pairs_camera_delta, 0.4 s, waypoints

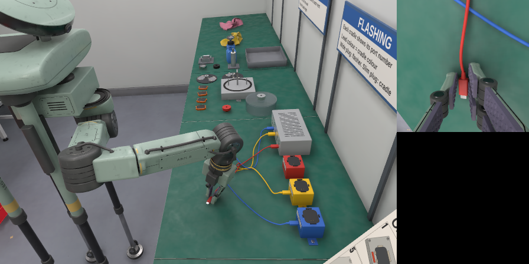R 46 200 944, -12 73 67, 82 45 -35, 14. Base. Camera 1525, -9 -82 -57

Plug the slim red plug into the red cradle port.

position x=-8 y=-1 z=+5 rotation rx=-7.3 ry=+7.7 rz=-8.3 | base forward=+0 left=+0 turn_left=+0.0
